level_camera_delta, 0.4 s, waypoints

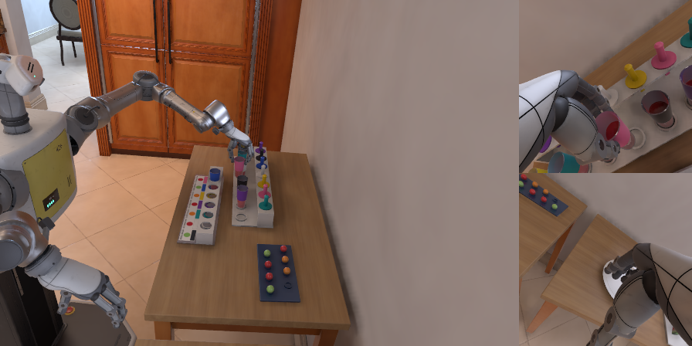R -290 682 516, 0 100 0, 100 0 -6, 104, tips 9 -10 133, 25 112 135, 7 113 135, -11 113 131. L -10 772 1366, 0 100 0, -100 0 -4, 36, tips 14 -23 134, 26 -75 135, 7 -75 135, -11 -44 67. Base. Camera 908, 5 52 85, 100 -10 0

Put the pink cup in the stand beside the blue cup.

R499500500500500500500 L426476517500503500485t501485497i499507498m499507498r500499495 B500500500
